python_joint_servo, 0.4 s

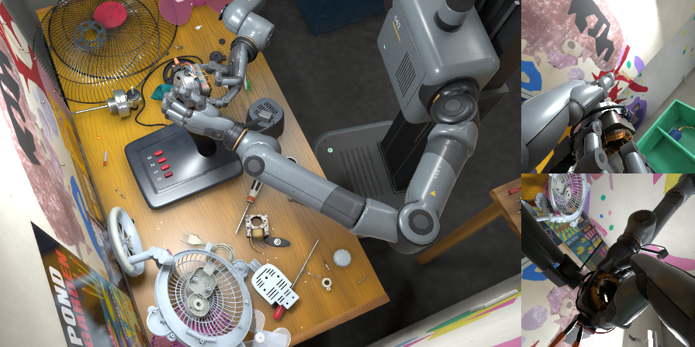R joints 50 45 -35 103 -121 10 89, 640 38 395, 94 21 28, -21 98 -2, 69, tips 16 4 124, 27 90 125, 6 90 124, -14 43 57. L joints 68 70 -56 96 -138 -5 -52, 662 43 412, 18 -98 0, -95 -17 -26, 0, tips 67 -95 79, 27 -75 104, 6 -84 111, -15 -72 104. Torso joints 554. Base. Camera 676 655 1384, -12 -36 -93, -98 22 4
right.servo_j([0.868, 0.790, -0.603, 1.793, -2.113, 0.171, 1.550])
right.gripper.move(0.069)
right.move_thumb(0.016, 0.004, 0.124)
right.move_index(0.027, 0.090, 0.125)
right.move_middle(0.006, 0.090, 0.124)
right.move_ring(-0.014, 0.043, 0.057)
left.servo_j([1.191, 1.229, -0.986, 1.670, -2.400, -0.089, -0.912])
left.gripper.move(0.000)
left.move_thumb(0.067, -0.095, 0.079)
left.move_index(0.027, -0.075, 0.104)
left.move_middle(0.006, -0.084, 0.111)
left.move_ring(-0.015, -0.072, 0.104)
torso.move(0.554)
base.move(0.000, 0.000, 0.000)

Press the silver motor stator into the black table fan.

right.servo_j([0.858, 0.781, -0.592, 1.797, -2.123, 0.183, 1.550])
right.gripper.move(0.054)
right.move_thumb(0.021, 0.056, 0.111)
right.move_index(0.026, 0.064, 0.123)
right.move_middle(0.006, 0.064, 0.119)
right.move_ring(-0.013, 0.042, 0.058)
left.servo_j([1.187, 1.229, -0.981, 1.675, -2.396, -0.081, -0.913])
left.move_index(0.027, -0.080, 0.104)
left.move_ring(-0.015, -0.075, 0.104)
base.move(0.000, 0.000, -0.001)
